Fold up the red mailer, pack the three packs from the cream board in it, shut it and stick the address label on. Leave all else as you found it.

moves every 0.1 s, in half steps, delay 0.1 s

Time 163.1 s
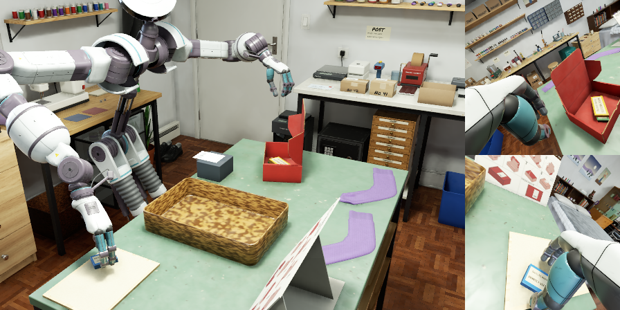C524 R406700524501600498552498414075t521511653i530606655m506606655e311582600 L555642745510598484417517553020t521462653i530422654m506421654e501621877

R499520502t500505500i500495500m500495500
Rt500504500i500495500m500495500
Rt500504500i500495500m500495500
R500500500t500504500i500495500m500495500
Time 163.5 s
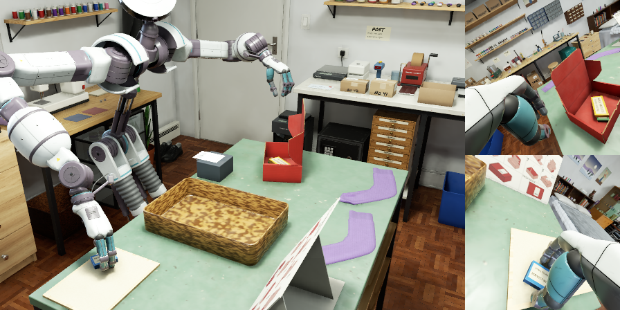C524 R406703524501600498552498414063t521516653i530600655m506599655e312583599 L555642745510598483417517553020t521462653i530422654m506421654e501621877

Rt500504500i500495500m500495500
R500500500t500504500i500495500m500495500
Rt500504500i500495500m500495500
Rt500504500i500495500m500495500
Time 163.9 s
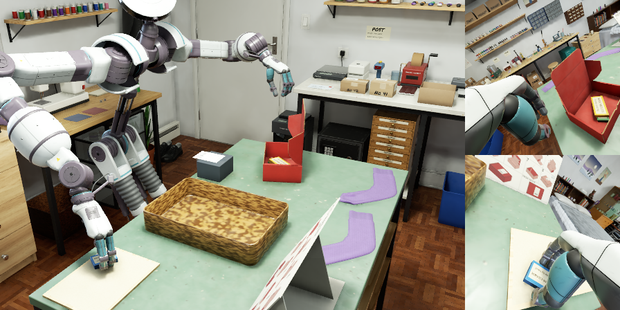C524 R406703524501600498552498414053t521520653i530593655m506593655e312583599 L555642745510598483417517553020t521462653i530422654m506421654e501621877

Rt500504500i500495500m500495500
Rt500504500i500495500m500495500
Rt500503500i500498500m500499500
Rt501509499i500495499m500498499
Rt501516498i500492498m500496498
Rt501517497i500490498m500495498
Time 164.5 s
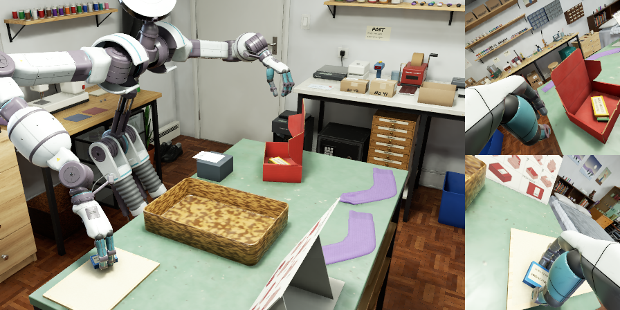C524 R406703524501600498552498414047t521522653i530588655m506589655e312583599 L555642745510598484417517553020t521462653i530422654m506421654e501621877

Rt501519497i500489498m500493499
R500494500
R502464501m500493498e489488512
R509428505500498500500e482472520
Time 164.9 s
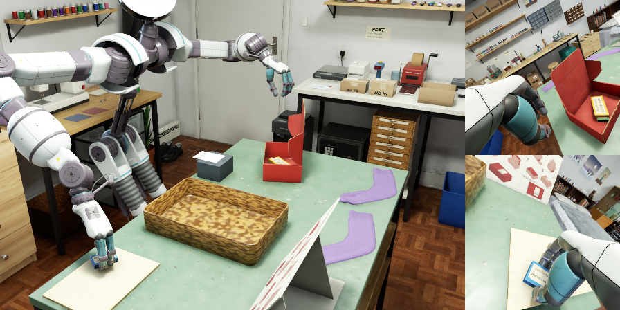C524 R406703524501600498552498414044t521523653i530588655m506588655e312583599 L555642745510598484417517553020t521462653i530422654m506421654e501621877

R527402522500494500500e483462523
R550400541500488500500e488462518
R578422561502482501500e503478504
R596446574504476502500e516494488
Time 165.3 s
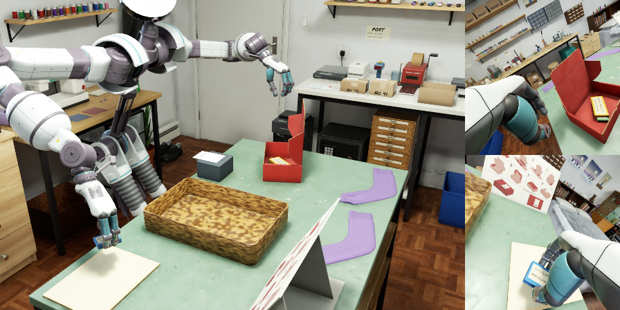C524 R411685529501600498555498417044t521523653i530588655m506588655e308577603 L555642745510598484417517553020t521462653i530422654m506421654e501621877

R609464583504474502500e526506478
R611468584502474501500e532514472
R609474588502474501500e536520467
R607474591503472499500e543522464
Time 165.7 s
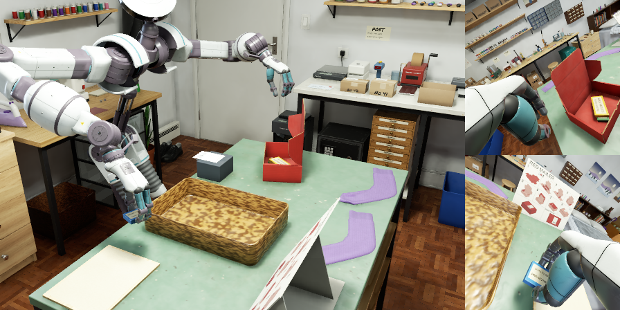C524 R432676546500600499569500427044t521523653i530588655m506588655e313577599 L555642745510598484417517553020t521462653i530422654m506421654e501621877

R605484595503470499500e551528462
R604490596502468501500e554532459
R603496598502468501500e563538457
R605494599501468498500e570540456
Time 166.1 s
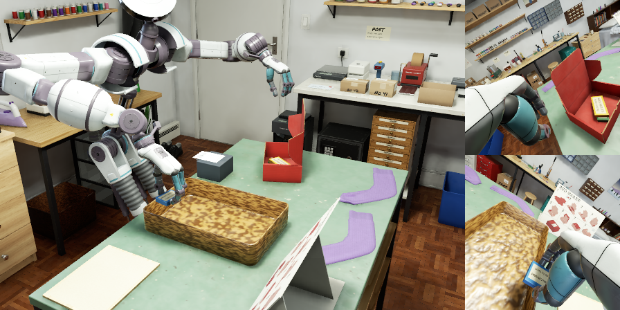C524 R454672565499600500583501444044t521523653i530588655m506588655e323583592 L555642745510598484417517553020t521462653i530422654m506421654e501621877

R602498600501466498500e579546457
R602498600503466499500
R601498599503466499500
R602498600501466498500
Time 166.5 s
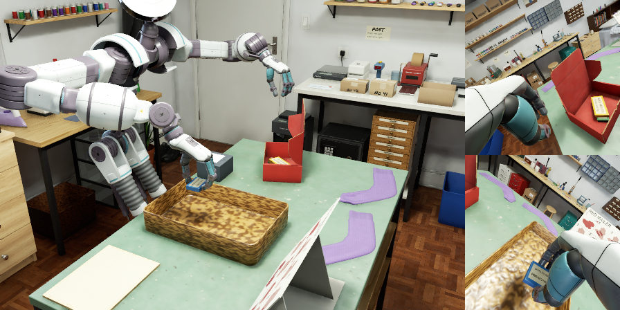C524 R475671586499600500594501465044t521523653i530588655m506588655e339592582 L555642745510598484417517553020t521462653i530422654m506421654e501621877

R601500602501466498500
R599502602501466498500
R595504605500464496500
R591504608501462494500e610548487
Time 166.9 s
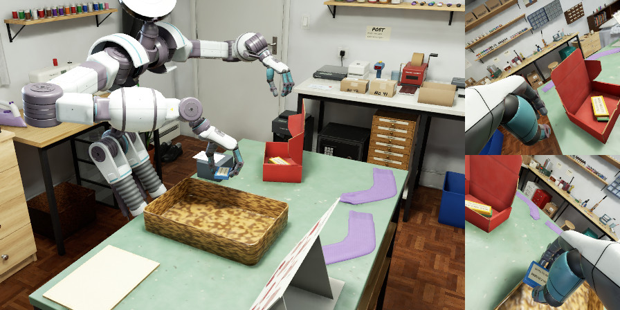C524 R496671608500600500599501489044t521523653i530588655m506588655e361604576 L555642745510598484417517553020t521462653i530422654m506421654e501621877

R590506609501462494500e611544493
R590506609502462492500e616544500
R589510608502462492500e615546506
R585510611501466494500e614546513
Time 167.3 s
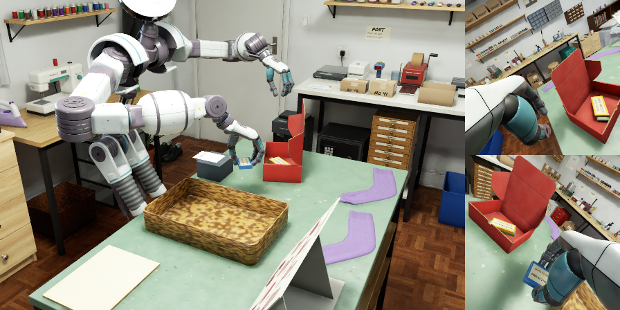C524 R515672631503600501599497517044t521523653i530588655m506588655e385614574 L555642745510598484417517553020t521462653i530422654m506421654e501621877

R581506611501472494500e615540520
R572510613503478495500e609538526
R567512615504482493500e604538530
R564514615502484492500e602538535
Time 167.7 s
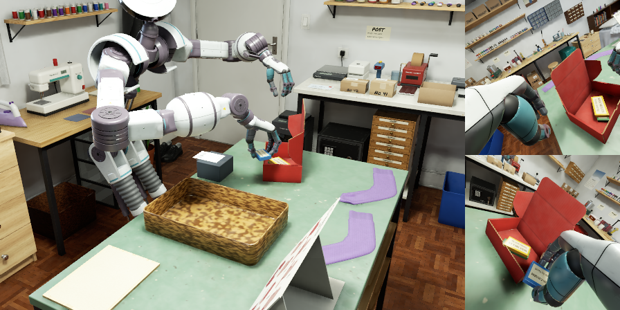C524 R532674654506600503593493537044t521523653i530588655m506588655e409623579 L555642745510598484417517553020t521462653i530422654m506421654e501621877

R561518609501486494500e599538541
R561522596502490496500e589536545
R558538573501494498500e576534544
R553554550499498502500e562532541
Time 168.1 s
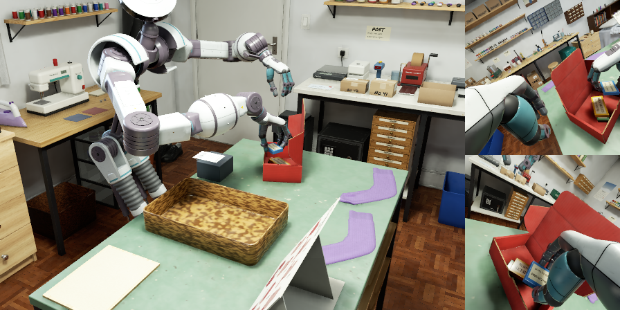C524 R545677677509599505588490546044t521523653i530588655m506588655e430631587 L555642745510598484417517553020t521462653i530422654m506421654e501621877

R537568527496500507500e550530534
R523570513494500511500e537524527
R510562503495500509500e520518518
R503540499
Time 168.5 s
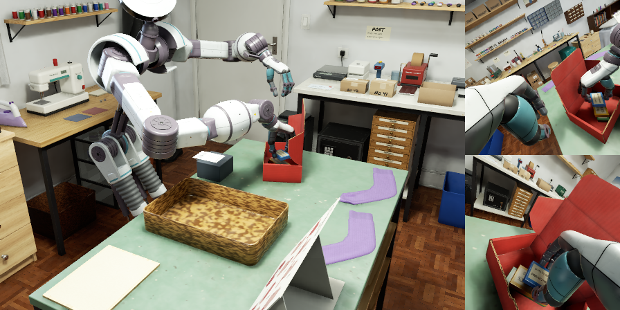C524 R553690685504600503588495548044t521523653i530588655m506588655e442637595 L555642745510598484417517553020t521462653i530422654m506421654e501621877

R499520497497500501500
hold
hold
hold
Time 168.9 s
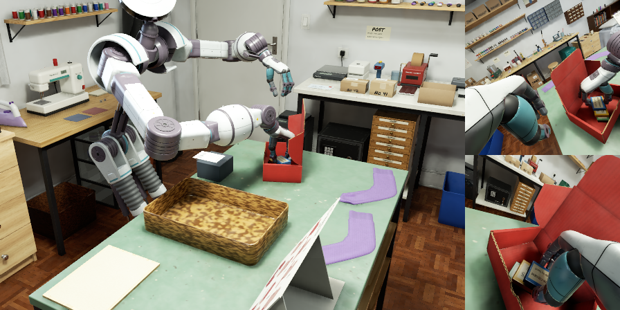C524 R554695685502600501588498548044t521523653i530588655m506588654e443638597 L555642745510598484417517553020t521462653i530422654m506421654e501621877

E502500
E518501
E548502
E583504
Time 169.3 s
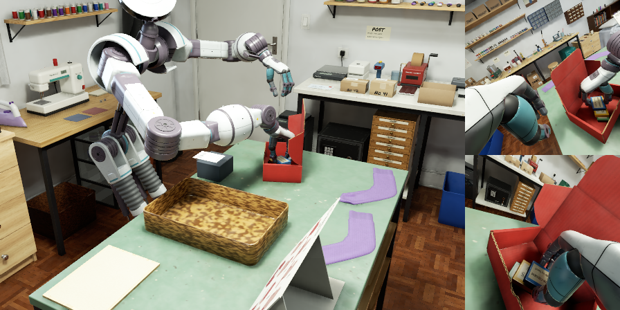C524 R554695685502600501588498548044t521523653i530588655m506588654e443638596 L555642745510598484417517553020t521462653i530422654m506421654e501621877

E610505
E623506
E616506
E593505
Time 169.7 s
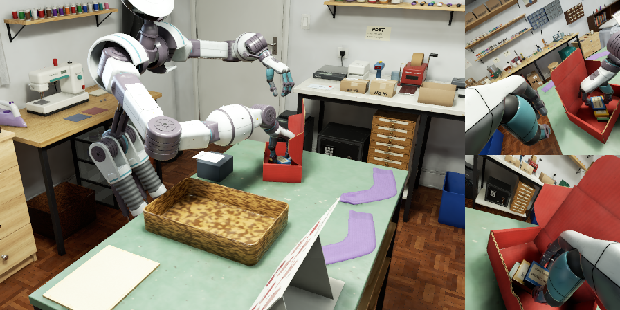C524 R554695685502600501588498548044t521523653i530588655m506588654e443638596 L555642745510598483417517553020t521462653i530422654m506421654e501621877

E557503
hold
hold
hold
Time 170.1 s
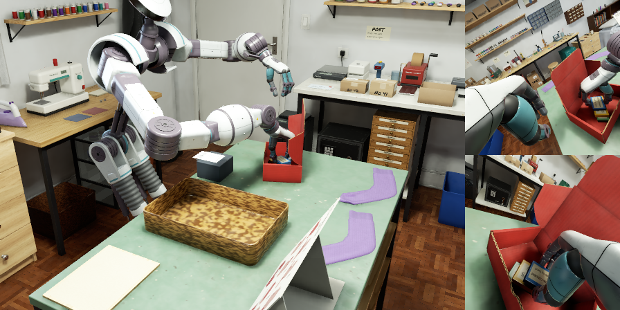C524 R554695685502600501588498548044t521523653i530588655m506588654e443638596 L555642745510598484417517553020t521462653i530422654m506421654e501621877

hold
hold
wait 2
Le500522494
Le500542487
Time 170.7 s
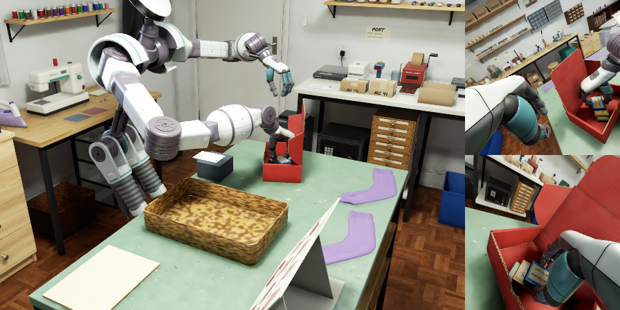C524 R554695685502600501588498548044t521523653i530588655m506588654e443638596 L555642745510598484417517553020t521462653i530422654m506421654e501621877

L500502500500498500500e500552483
L501500502e500552483
Le499556479
L503500501e498558475
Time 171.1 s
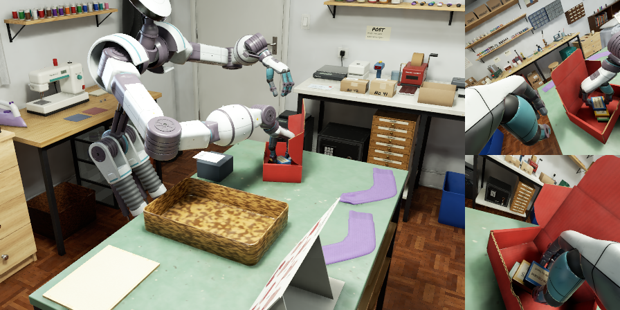C524 R554695685502600501588498548044t521523653i530588655m506588654e443638596 L555642745510598483417518552020t521462653i530422654m506421654e500630875

Le499560473
Le498562469
L500504500e498564465
Le497564461
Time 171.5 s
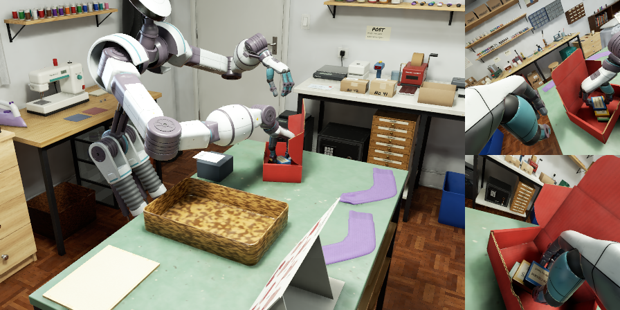C524 R554695685502600501588498548044t521523653i530588655m506588654e443638596 L555642745510598483417518553020t521462653i530422654m506421654e500643869

Le498568456
L503500501e496566453
Le494566447
Le495552455
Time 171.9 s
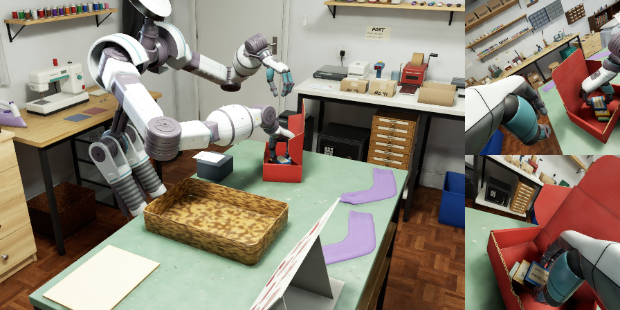C524 R554695685502600501588498548044t521523653i530588655m506588654e443638596 L555642745510598483417518553020t521462653i530422654m506421654e499656861

hold
L500500500
hold
hold
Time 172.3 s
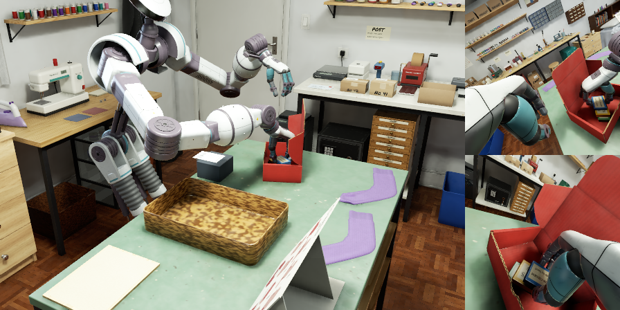C524 R554695685502600501588498548044t521523653i530588655m506588654e443638596 L555642745510598484417518553020t521462653i530422654m506421654e498663855

hold
R500500500
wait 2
Rm501494499
Rt501513498i499491498m500496499 Lt500499500i500501500m500501500
R500504500t500505500i500497500m500498500 Lt500495500i500505500m500505500
Rt500499500i500501500m499500500
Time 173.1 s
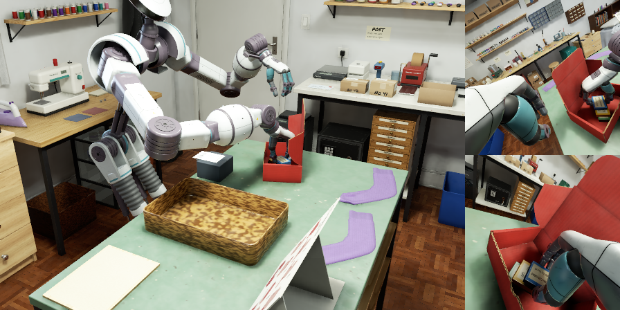C524 R554695685502600501588498548045t521523653i530588655m506588655e443638596 L555642745510598484417518553019t521462653i530423655m506422654e498663855

Rm500501500 Lt500496500i500505500m500505500
Ri500501500 Lt500496500i500505500m500505500
R499504498t500499500i500501500m500501500 Lt500496500i500505500m500505500
Rt500497500i500503500m500503500 Lt500496500i500505500m500505500
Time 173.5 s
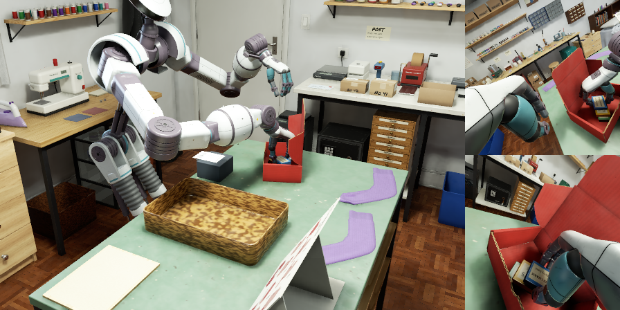C524 R554696685502600501588498548048t521521653i530590655m506590655e443638597 L555642745510598484417518553007t521456653i530429655m506429655e498663855

Rt500494500i500509500m500509500 Lt500496500i500505500m500505500
Rt500492500i500511500m500511500 Lt500496500i500504500m500505500
Rt500491500i500511500m500511500 Lt500496500m500503500
Rt500491500i500510500m500510500 Lt500497499i500503499m500501499
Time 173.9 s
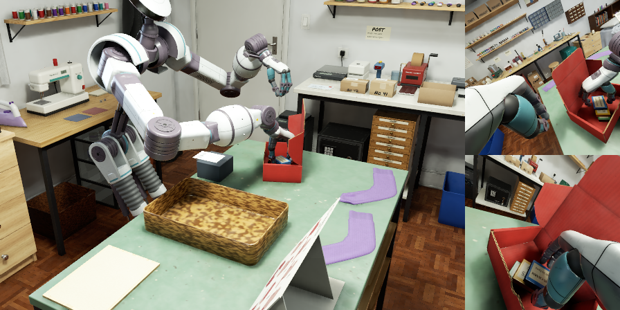C524 R554696684502600501588498548065t521514653i530600655m506600655e443638596 L555642745510598484417518553000t521452653i530435655m506435655e498663855

Rt501491500i500509500m500510500 Lt502486495i499511496m500505498
Rt501495500 Lt503474489i499519492m501509496
Rm500505499 Lt503480492i499514494m500506497
Rm500503499 Lt502489496i499508496m500502499
